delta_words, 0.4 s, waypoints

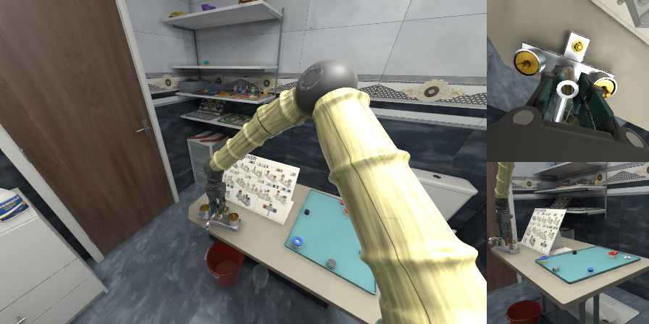R -125 599 573, 0 100 1, 95 1 -32, 31. Base. Camera 702, 0 51 86, 100 0 0

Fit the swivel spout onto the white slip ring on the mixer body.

R right 1 down 4 away 1 tipnear 3 tipleft 1 close 9 B500500500
